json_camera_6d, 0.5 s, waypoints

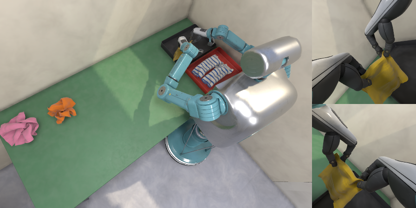R 244 -442 1237, -39 30 87, -70 -71 -6, 0, tips 15 35 125, 21 50 126, 4 51 126. L 169 -390 1216, -9 10 99, 26 96 -7, 1, tips 15 -31 124, 20 -46 124, 5 -47 126. Base. Camera 1939, 13 -39 -91
{"right": {"position": [0.244, -0.442, 1.237], "rotation": [-0.603, 0.633, -0.486, -0.698, -0.713, -0.063], "gripper": 0.000, "thumb": [0.015, 0.035, 0.125], "index": [0.021, 0.050, 0.126], "middle": [0.004, 0.051, 0.126]}, "left": {"position": [0.169, -0.390, 1.216], "rotation": [0.960, -0.257, 0.108, 0.265, 0.962, -0.071], "gripper": 0.001, "thumb": [0.015, -0.031, 0.124], "index": [0.020, -0.046, 0.124], "middle": [0.005, -0.047, 0.126]}, "base": [0.000, 0.000, 0.000]}

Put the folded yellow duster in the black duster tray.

{"right": {"position": [0.218, -0.576, 1.310], "rotation": [-0.565, 0.690, -0.452, -0.665, -0.705, -0.244], "gripper": 0.000, "thumb": [0.016, 0.051, 0.120], "index": [0.020, 0.039, 0.121], "middle": [0.004, 0.045, 0.123]}, "left": {"position": [0.142, -0.515, 1.295], "rotation": [0.947, -0.265, 0.179, 0.251, 0.963, 0.100], "gripper": 0.000, "thumb": [0.017, -0.048, 0.120], "index": [0.020, -0.036, 0.120], "middle": [0.005, -0.042, 0.123]}, "base": [0.000, 0.000, 0.000]}
